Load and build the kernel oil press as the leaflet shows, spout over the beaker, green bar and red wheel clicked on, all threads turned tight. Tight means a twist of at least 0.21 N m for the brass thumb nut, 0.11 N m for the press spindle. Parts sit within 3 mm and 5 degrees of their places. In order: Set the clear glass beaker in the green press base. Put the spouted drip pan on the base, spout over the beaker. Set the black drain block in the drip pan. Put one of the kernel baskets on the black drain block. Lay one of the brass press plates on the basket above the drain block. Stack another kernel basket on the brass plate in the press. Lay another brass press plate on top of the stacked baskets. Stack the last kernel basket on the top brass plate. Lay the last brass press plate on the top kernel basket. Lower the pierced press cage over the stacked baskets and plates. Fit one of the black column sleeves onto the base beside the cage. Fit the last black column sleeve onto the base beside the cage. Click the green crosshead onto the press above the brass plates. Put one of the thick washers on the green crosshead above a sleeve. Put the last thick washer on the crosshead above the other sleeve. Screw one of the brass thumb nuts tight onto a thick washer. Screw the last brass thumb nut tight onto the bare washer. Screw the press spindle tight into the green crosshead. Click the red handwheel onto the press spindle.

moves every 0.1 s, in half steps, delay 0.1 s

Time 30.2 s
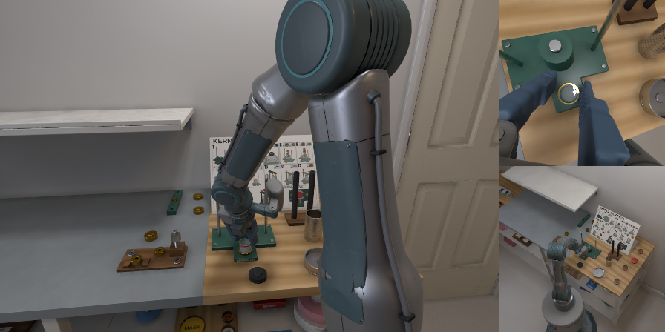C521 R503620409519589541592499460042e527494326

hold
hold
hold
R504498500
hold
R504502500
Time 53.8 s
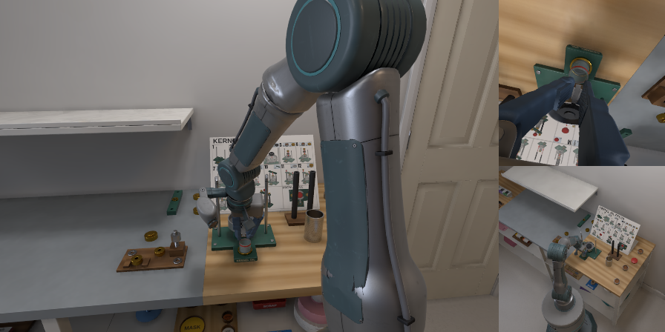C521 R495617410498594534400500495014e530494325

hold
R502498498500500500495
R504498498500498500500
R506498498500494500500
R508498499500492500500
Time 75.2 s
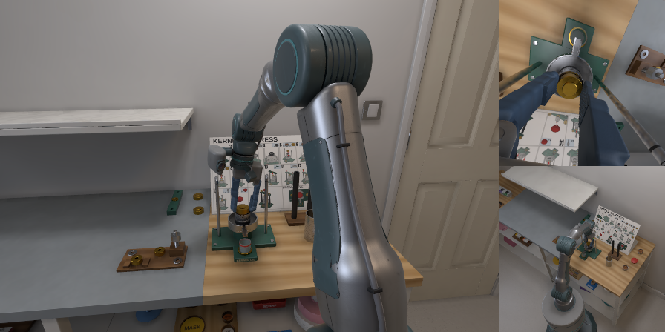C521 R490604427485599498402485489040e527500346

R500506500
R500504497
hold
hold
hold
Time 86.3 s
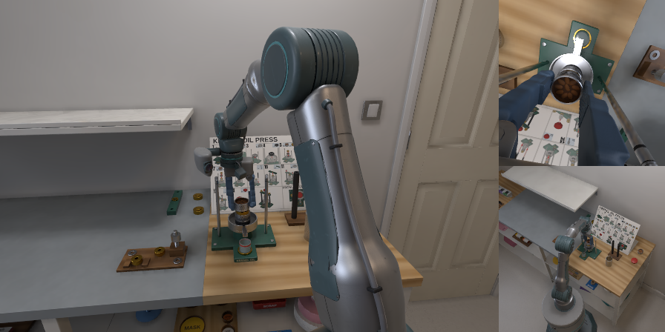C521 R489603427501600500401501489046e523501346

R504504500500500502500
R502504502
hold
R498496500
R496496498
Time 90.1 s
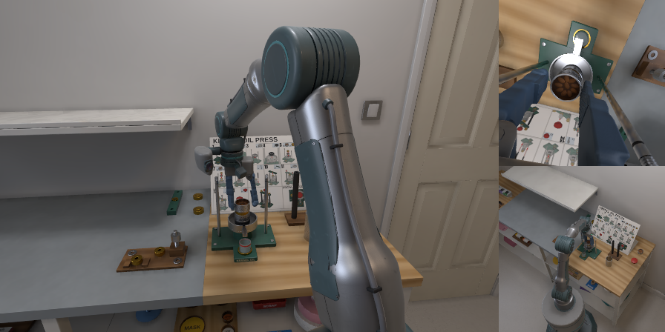C521 R489600427500600500401500489055e523501346

R498454472500502500500
R494488451502510496500
R489522433504520494500
R480554426508530490500
R474570428511536489500
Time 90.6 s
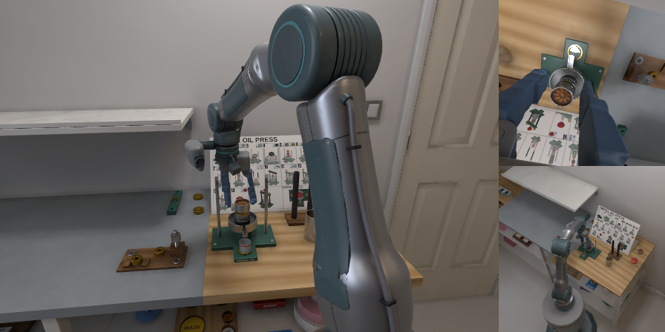C521 R487596416503600502400503499055e525497336

R462580442514540488500
R453576459515542489500
R438566490518544490500
R430554520519546492500
R426538548521548494500
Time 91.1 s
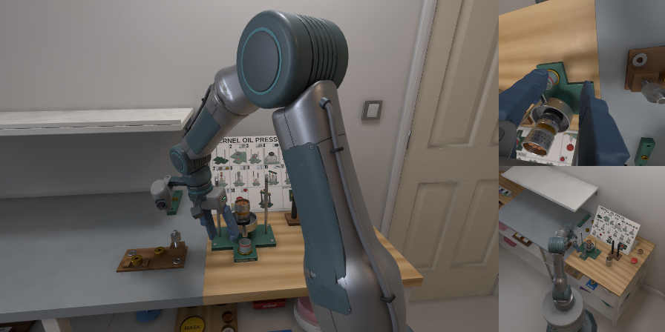C521 R474616406518598512408512537055e516499336

R429524565523548493500
R437510579526548495500
R446504589527546495500
R456498596527546496500
R461496602528544497500
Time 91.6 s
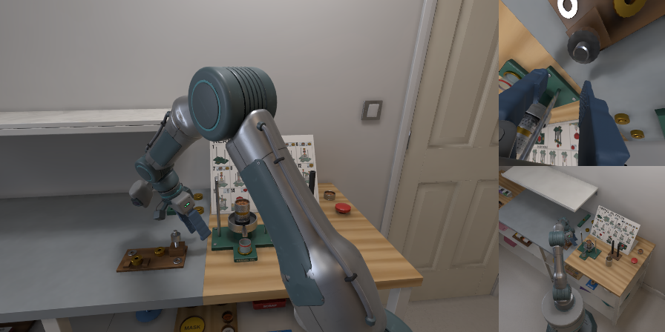C521 R457621425532593521433506574055e497513351

R473494609530542500500
R481494613529538500500
R492494614523530501500
R499494610517522499500
R508494606512512500500
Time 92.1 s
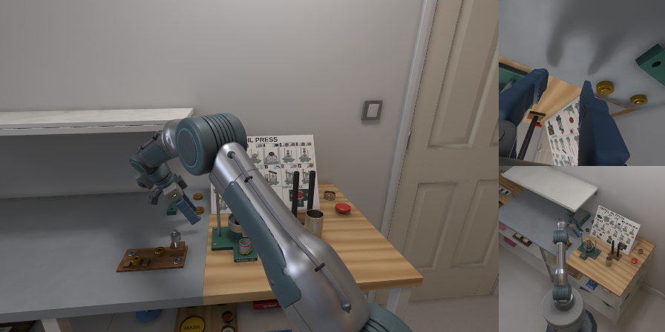C521 R450621454541587528461490591055e485533367

R512494598
R516496581
R514498559
R510496531
R506496510
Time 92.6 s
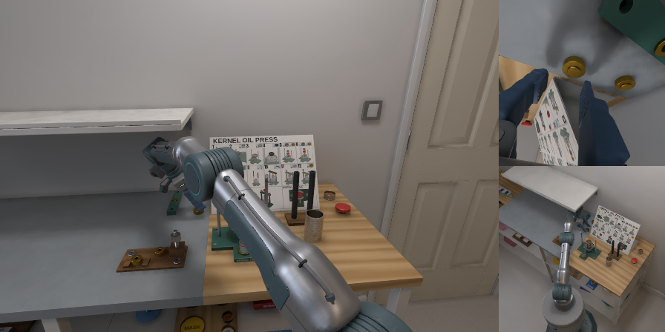C521 R452622475542586529464487592055e483554380

hold
hold
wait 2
R504494498
hold
hold
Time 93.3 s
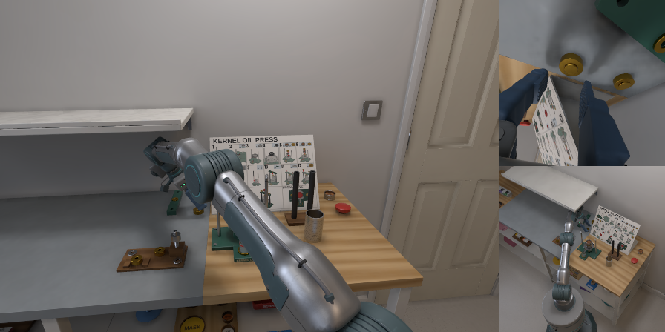C521 R452621476542586530464486592055e483555381

hold
R500508496
R498518496
R498526496
R499522497
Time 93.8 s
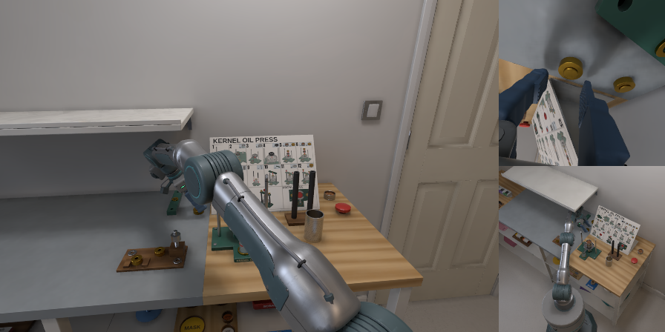C521 R452624476542586530464486592055e482556381

R503516495
R503512495
R504504493
R503500495500502500475
hold
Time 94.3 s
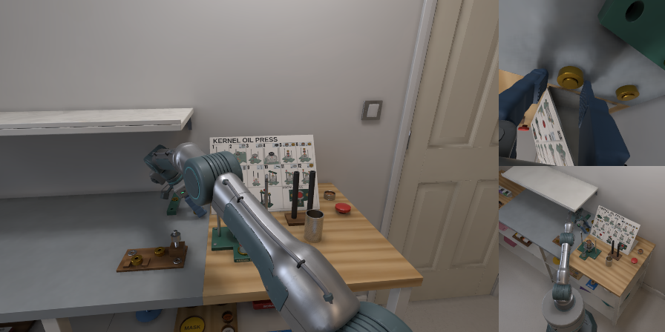C521 R452628475542586530464486592055e482556381

hold
hold
hold
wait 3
R504484498
R504474493
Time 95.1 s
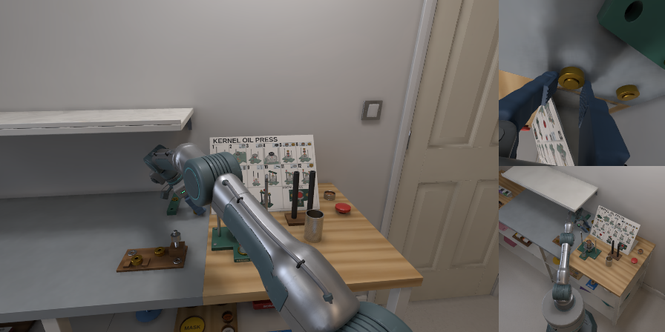C521 R452628475543586529464486592039e482557381

R504470477500498500500
R508474456500496500500
R512478426499492502500
R516480404499490502500
R521482390499488502500
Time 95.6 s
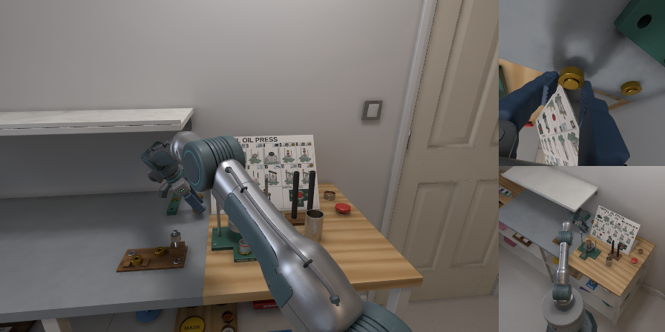C521 R453623467541586531462486591039e484543375

R521482384496488502500
R525482380496486502500
R529478379497484500500
R536470380497482500500
R539462383497482500500
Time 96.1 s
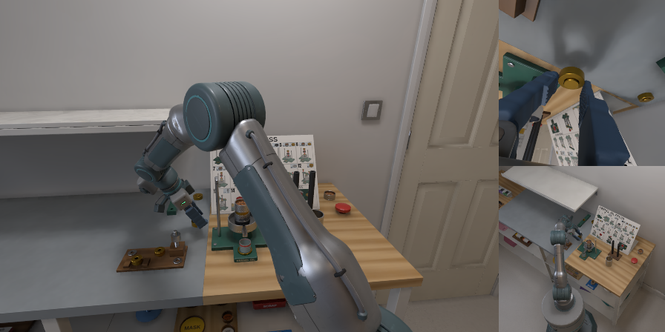C521 R459619437536586536450485585039e494516354

R548448397497482500500
R557436413497480500500
R570420443497480497500
R579410475497482497500
R582410517498482497500
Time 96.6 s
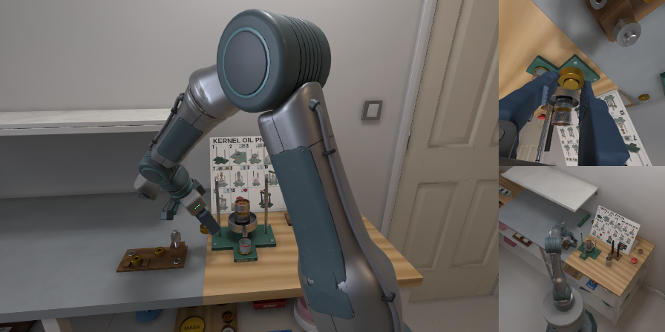C521 R472605413528586542435485575039e513498331

R581420549500484497500
R573446573502486496500
R561470585502488496500
R543490577501490497500
R528500558502494499500
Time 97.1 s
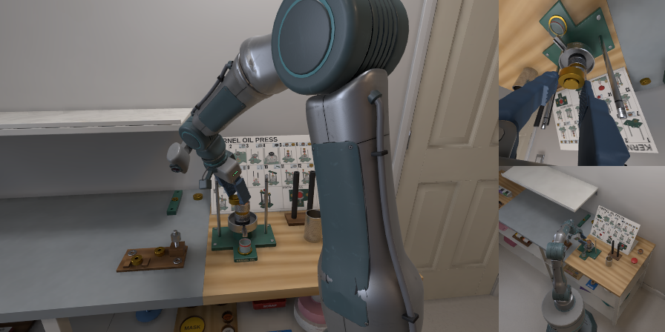C521 R491589426523586545425486564039e526494326

R515500530
R506498510
hold
hold
hold
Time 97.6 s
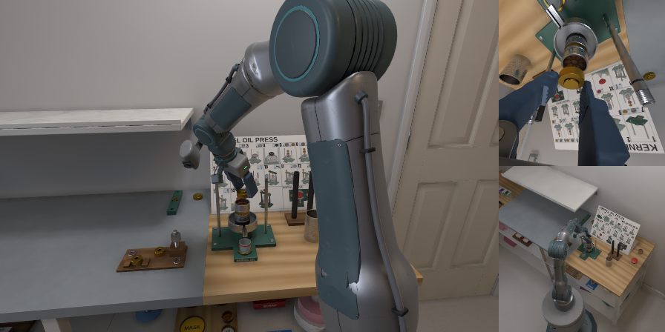C521 R494590434522586546423486562039e526495329

hold
R500498500
hold
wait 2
R499510494502498499500
R495522491503498498500
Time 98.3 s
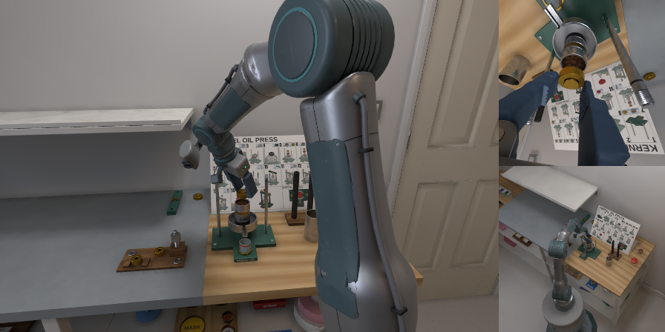C521 R494590434522586546423486562039e525495330

R495522491503500498500
R500512496
R503506501
R504506502
R502506499
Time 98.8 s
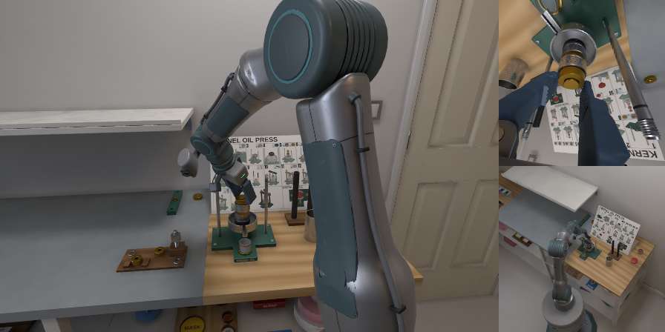C521 R493595433523585548423486562039e524496331

R500504496
hold
hold
hold
R501498497
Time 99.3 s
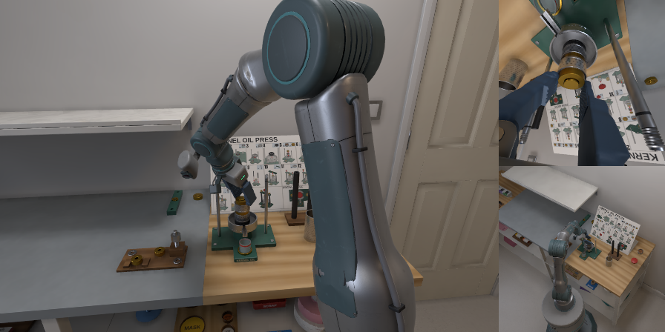C521 R493596433523585548422486562039e524496331

R501498497501500502510
R502498499501500502508
hold
hold
hold
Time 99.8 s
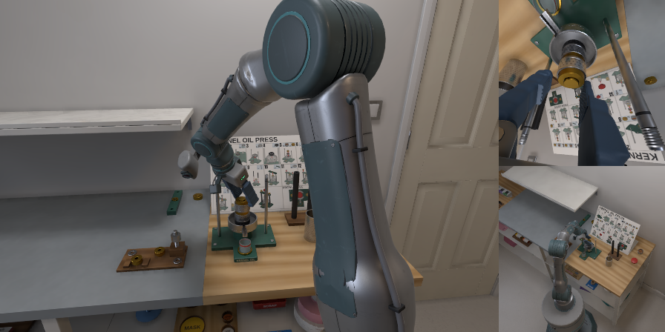C521 R493596433523585548423486562047e524496331

R501496497
R499496498
R500498500
hold
R502498499
hold
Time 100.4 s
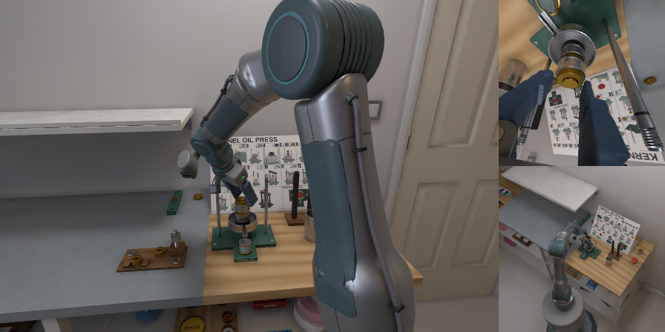C521 R493596433523585548423486562047e524496332

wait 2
R501478497
R503454496
R504420495
R511402491499500498513
R529402491
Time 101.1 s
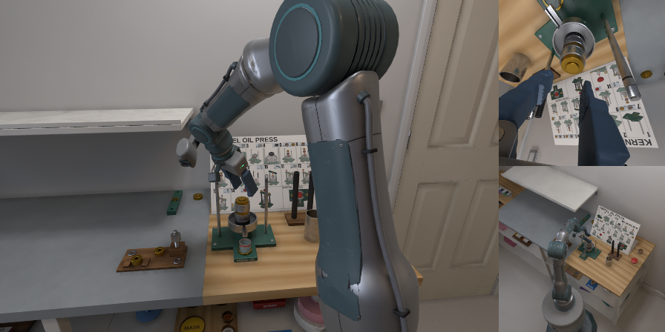C521 R493585433522585548422486562047e526495328

R550420495499496498500
R582444506495490496500
R607466518490484494500
R618484529487478493500
R621492535485474492500
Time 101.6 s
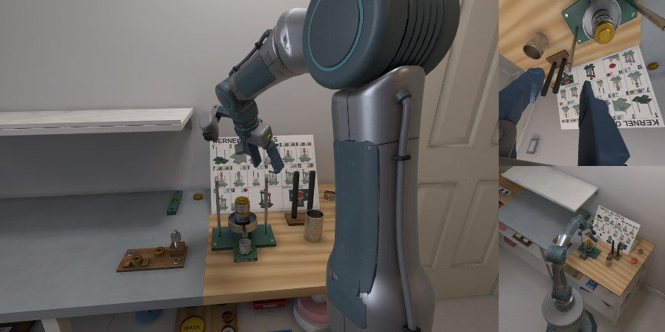C521 R511569435521587545417491555060e533492320

R617500537485470492500
R616506542485470492500
R613512544485468491500
R610518548484468492500
R606524550483468494500
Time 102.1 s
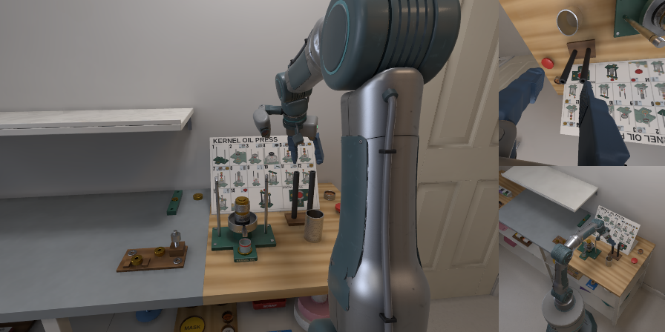C521 R541571446514591538405502530060e538493327

R603530554484468495500
R597536558486468496500
R591544563487470497500
R578556567487470499500
R567566572488472500500
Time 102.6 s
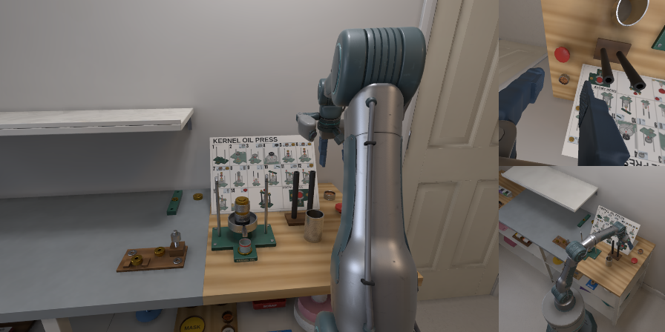C521 R567581462506596528400506501060e546501349

R553576574488474499500
R541584578490474501500
R525590578492474502500
R515592577492476502500
R501592573494480501500
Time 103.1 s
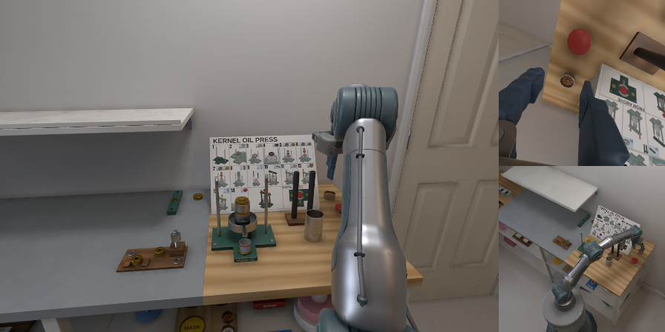C521 R578602482498598518403502476060e557522376

R494588566496482501500
R490570551498486501500
R492548535498490499500
R492522516
R495506502
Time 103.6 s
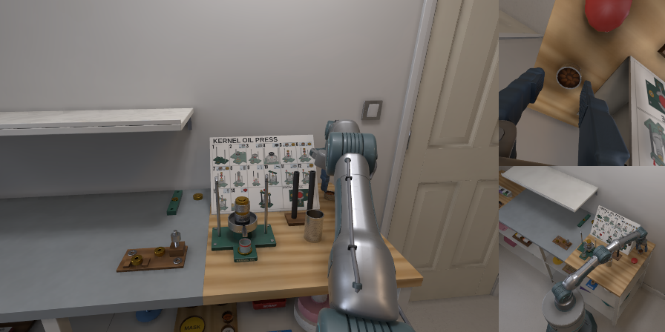C521 R578621497495599512407500464060e560548395

R497496497502500501500
hold
hold
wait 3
R495496496
hold
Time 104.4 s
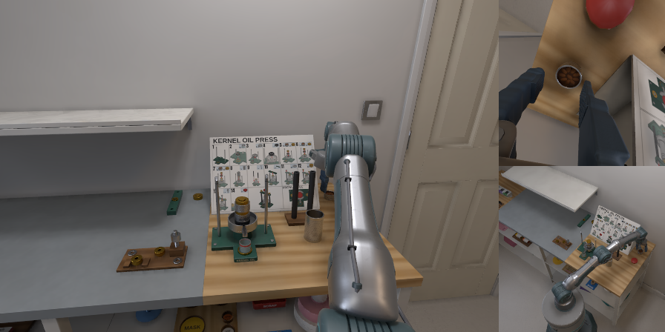C521 R577622497495599513407500463060e560549396

hold
R500496496
hold
R499502497
R497514501
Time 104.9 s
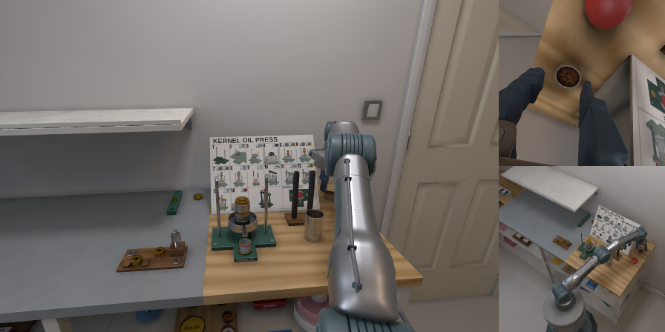C521 R577621497495599513407500463060e560549395

R499526502
R500536500
R501532498
R499522497
R501508498
